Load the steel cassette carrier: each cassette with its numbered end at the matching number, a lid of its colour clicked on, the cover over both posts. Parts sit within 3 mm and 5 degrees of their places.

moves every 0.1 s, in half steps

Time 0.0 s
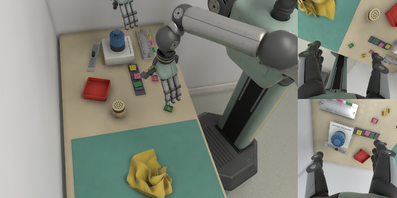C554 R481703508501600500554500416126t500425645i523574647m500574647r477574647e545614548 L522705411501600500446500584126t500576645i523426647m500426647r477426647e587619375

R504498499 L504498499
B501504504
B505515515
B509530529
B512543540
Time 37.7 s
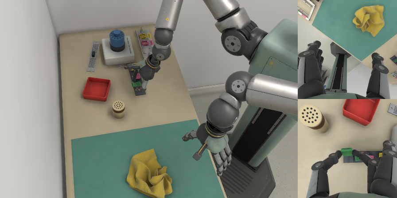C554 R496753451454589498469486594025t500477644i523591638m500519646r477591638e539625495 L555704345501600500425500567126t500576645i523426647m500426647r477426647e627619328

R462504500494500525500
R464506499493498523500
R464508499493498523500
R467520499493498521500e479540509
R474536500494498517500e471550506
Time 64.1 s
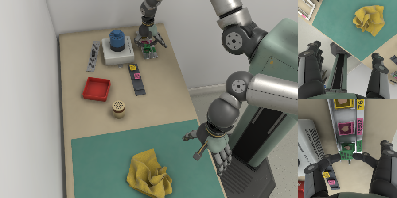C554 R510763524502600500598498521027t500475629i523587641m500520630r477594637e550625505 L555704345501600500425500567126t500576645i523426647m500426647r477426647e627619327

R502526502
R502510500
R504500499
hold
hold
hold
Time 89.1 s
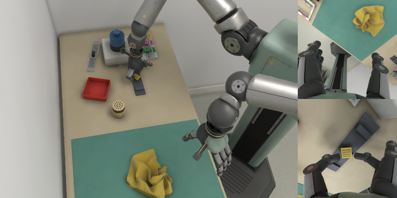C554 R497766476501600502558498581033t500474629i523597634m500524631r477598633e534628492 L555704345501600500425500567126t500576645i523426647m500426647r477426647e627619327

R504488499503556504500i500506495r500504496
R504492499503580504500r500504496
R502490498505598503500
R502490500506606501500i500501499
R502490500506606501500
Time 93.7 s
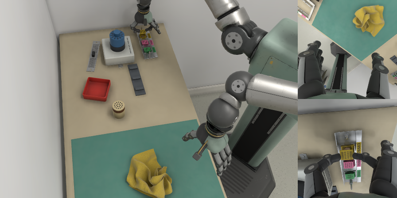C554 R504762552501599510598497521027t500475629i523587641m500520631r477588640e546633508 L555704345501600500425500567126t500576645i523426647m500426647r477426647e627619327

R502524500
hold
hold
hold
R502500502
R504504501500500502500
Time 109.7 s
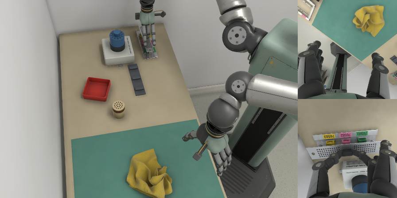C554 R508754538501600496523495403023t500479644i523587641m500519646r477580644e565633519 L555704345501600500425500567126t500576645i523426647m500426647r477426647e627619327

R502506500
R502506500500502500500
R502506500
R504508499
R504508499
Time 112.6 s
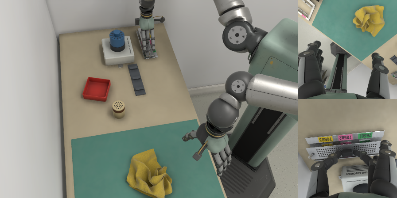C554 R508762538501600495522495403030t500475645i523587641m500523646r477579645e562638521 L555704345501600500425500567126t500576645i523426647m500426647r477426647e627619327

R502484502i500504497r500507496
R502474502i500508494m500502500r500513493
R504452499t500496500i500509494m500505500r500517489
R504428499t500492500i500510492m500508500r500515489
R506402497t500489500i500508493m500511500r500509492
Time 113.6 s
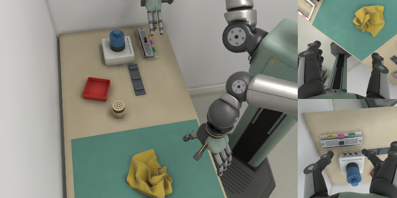C554 R515731532501600496522496403077t500452645i523602629m500547647r477602630e577618512 L555704345501600500425500567126t500576645i523426647m500426647r477426647e627619327

R523500480t500487500m500512500r500501499e537526529
R524502482t500487500m500512500e550558553
R522506487t500488500m500512500e539558547
R517508491t500487500m500512500e518536526
R509504493t500489500m500511499
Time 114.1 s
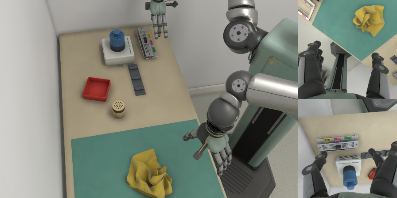C554 R520732529501600496522495403114t500434645i523603629m500566647r477603629e588628521 L555704345501600500425500567126t500576645i523426647m500426647r477426647e627620328

Rt500490500m500510499
Rm500507500
hold
Rt500497500
R502498502
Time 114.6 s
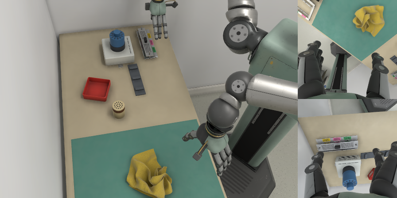C554 R520732528501600496522495403126t500426645i523603629m500575647r477603629e588628522 L555704345501600500425500567126t500576645i523426647m500426647r477426647e627620328

R502500502t500498500
R502500502
hold
hold
hold
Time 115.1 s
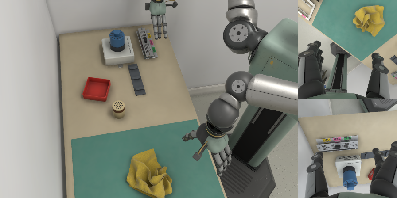C554 R520732529501600496522495403126t500424645i523603629m500574647r477603629e588628522 L555704345501600500425500567126t500576645i523426647m500426647r477426647e627620328

hold
hold
hold
hold
hold
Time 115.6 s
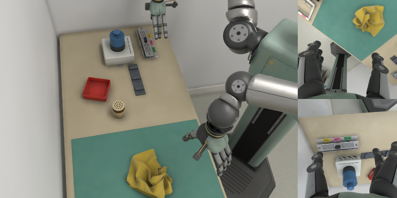C554 R520732529501600496522495403126t500424645i523603629m500574647r477603629e588628522 L555704345501600500425500567126t500576645i523426647m500426647r477426647e627620328

done
